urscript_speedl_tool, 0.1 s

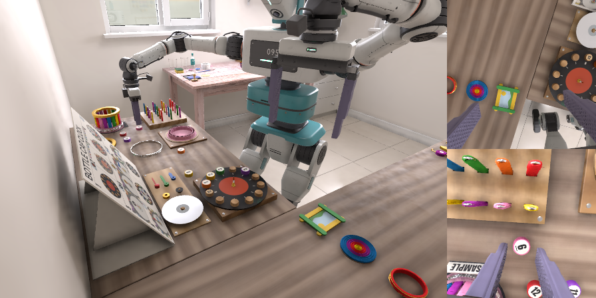R -412 488 1148, 0 100 0, 43 0 -90, 44. L 172 220 507, 0 100 0, -82 0 57, 128. Base. Camera 537, 0 49 87, 100 -1 0

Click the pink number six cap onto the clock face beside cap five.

speedl(in_tool([0.005, -0.001, 0.082, 0.00, 0.00, 0.00]), a=5) # right
rq_move(168) # right
speedl(in_tool([0.000, 0.000, 0.000, 0.00, 0.00, 0.00]), a=5) # left
rq_move(0) # left
set_base([0.000, 0.000, 0.00])
